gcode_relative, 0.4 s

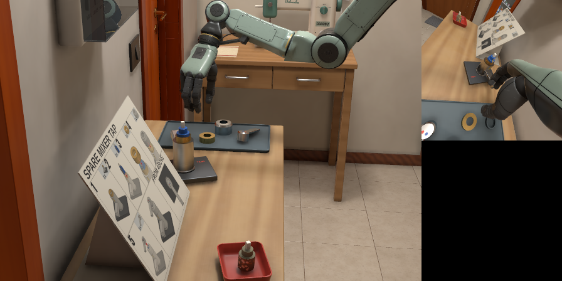R 630 183 149, -1 0 -100, 11 99 0, 58, tips 19 18 148, 31 95 150, 8 95 150, -13 48 79. Base. Camera -116 1730 790, 38 -83 -41, -91 -42 0

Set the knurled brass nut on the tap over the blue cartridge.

G91 G1 X6.6 Y-46.3 Z-57.7 A0.1 B-0.1 C-12.5 S57.8
